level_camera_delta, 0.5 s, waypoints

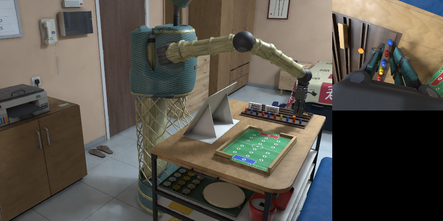R 832 652 1753, 0 100 0, -59 0 -81, 26. Base. Camera 749, 0 34 94, 100 1 0

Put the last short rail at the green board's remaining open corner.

R580524618500499499500 B500500500
